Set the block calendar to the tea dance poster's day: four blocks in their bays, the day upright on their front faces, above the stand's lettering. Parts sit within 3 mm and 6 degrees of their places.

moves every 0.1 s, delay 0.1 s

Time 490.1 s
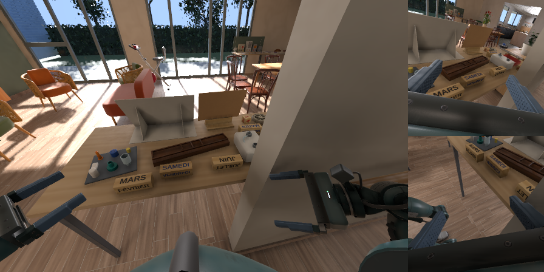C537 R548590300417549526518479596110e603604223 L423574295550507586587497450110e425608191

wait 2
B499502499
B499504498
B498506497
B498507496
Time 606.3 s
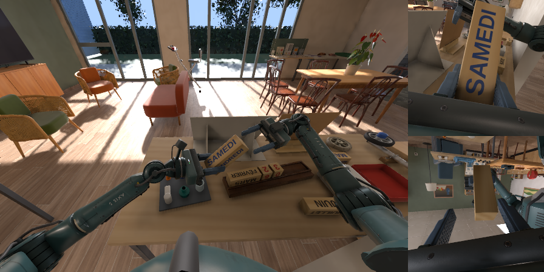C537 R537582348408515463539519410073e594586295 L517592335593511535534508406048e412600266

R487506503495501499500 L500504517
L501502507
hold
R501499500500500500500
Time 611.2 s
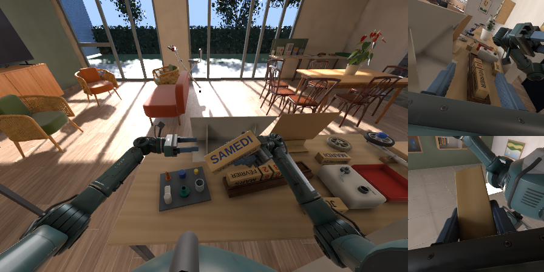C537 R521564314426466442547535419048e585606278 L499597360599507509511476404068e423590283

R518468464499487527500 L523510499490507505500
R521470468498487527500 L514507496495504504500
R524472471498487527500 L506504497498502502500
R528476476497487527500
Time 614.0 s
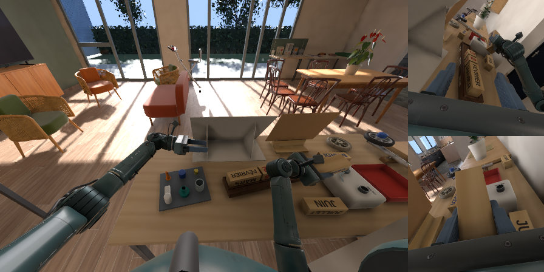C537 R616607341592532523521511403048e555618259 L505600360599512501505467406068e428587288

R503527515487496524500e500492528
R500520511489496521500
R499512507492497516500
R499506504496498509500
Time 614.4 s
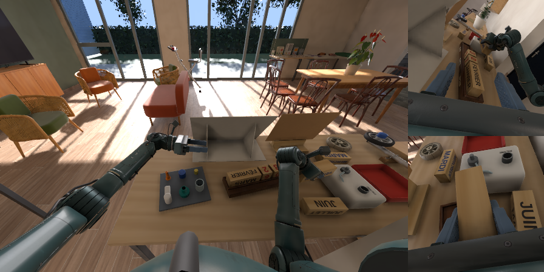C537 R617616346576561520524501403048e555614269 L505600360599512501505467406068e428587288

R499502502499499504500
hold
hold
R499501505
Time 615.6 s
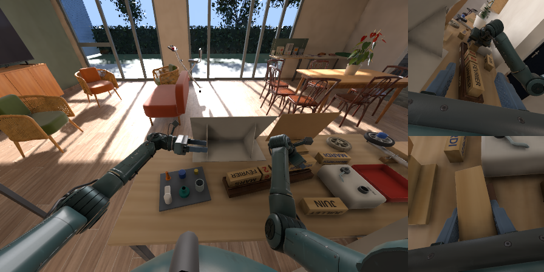C537 R613625366570569518524500403048e556606285 L505601360599512501505467406068e428587288

R499500502
hold
hold
R499502500
R499505501500499500500
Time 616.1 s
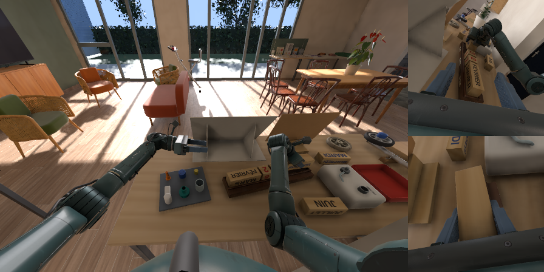C537 R613625366570569518524500403048e556606285 L505601360599512501505467406068e428587288

R499509500
R499511500
R499510500
R500506500
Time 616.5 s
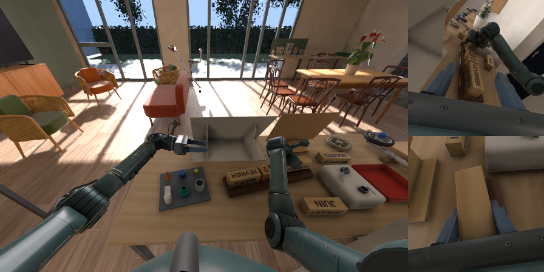C537 R612630366570569518525500403048e556607284 L505600360599512501505467406068e428587288

R503503500
R504502501500500499500
R503502501501500498500
R501503501501499497500
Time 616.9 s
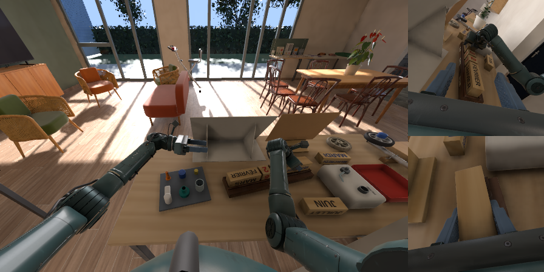C537 R614631367571568519525500403048e556607284 L505600360599512501505467406068e428587288

R500504500501499496500
R500505500501500496500
hold
hold
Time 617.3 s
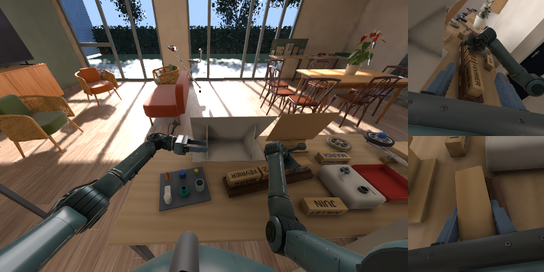C537 R613632367574565520526500403048e556608283 L505600360599512501505467406068e428587288

hold
R500502500500500499520
hold
hold
R500502500
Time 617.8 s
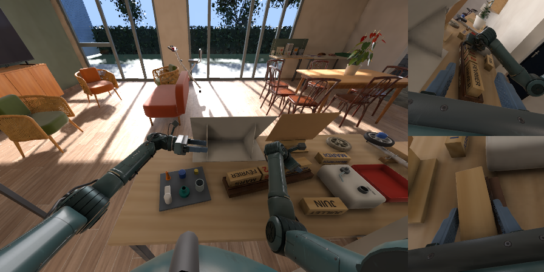C537 R613632367574565520526500403066e556608283 L505600360599512501505467406068e428587288

hold
hold
R500499500
R500493500
R499482500
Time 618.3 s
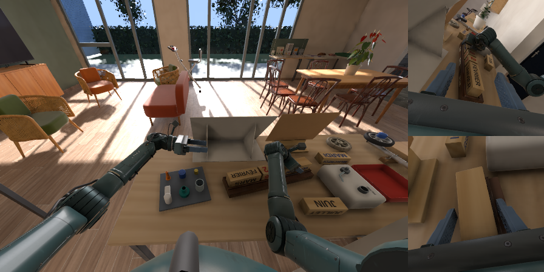C537 R613631367574564520526500403068e556607283 L505601359599512501505467406068e428587288

R497470500e499497505 L500499500
R493460500e497495508
R487455501e493492510
R480455501e489490512
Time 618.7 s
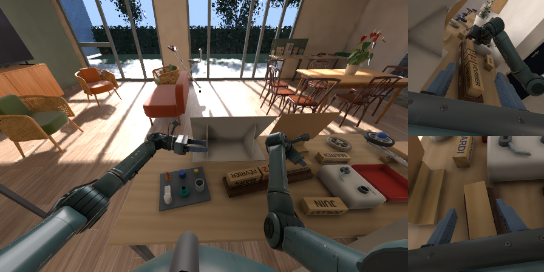C537 R609613367574564520526500403068e554605286 L505600360599512501505467406068e428587288

R477457501e488490513
R479464501
R485475502
R491486502
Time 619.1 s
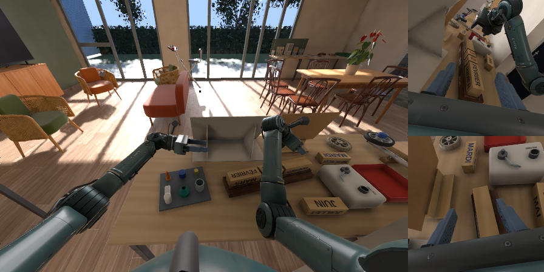C537 R602599367574564520526500403068e550601291 L505600360599512501505467406068e428587288

R496495501
hold
hold
hold
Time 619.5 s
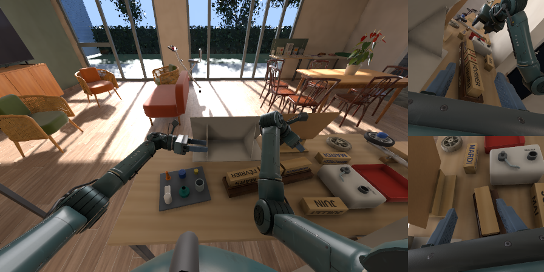C537 R601598367574564520526500403068e549600291 L505600360599512501505467406068e428587288

hold
hold
hold
hold
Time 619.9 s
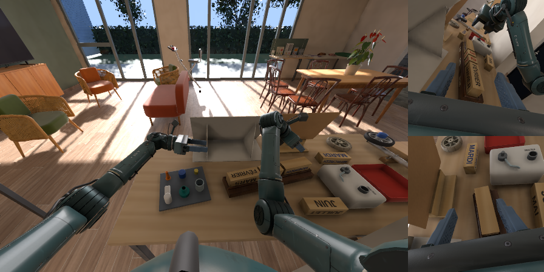C537 R601598367574564520526500403068e549600291 L505600360599512501505467406068e428587288

hold
hold
hold
hold
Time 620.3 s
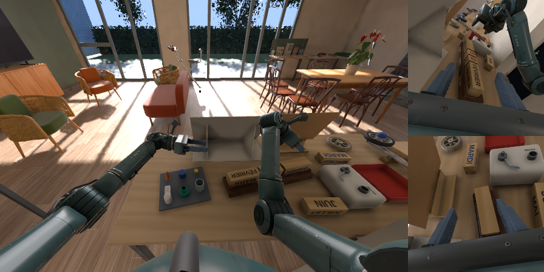C537 R601598367574564520526500403068e549600291 L505600360599512501505467406068e428587288

done
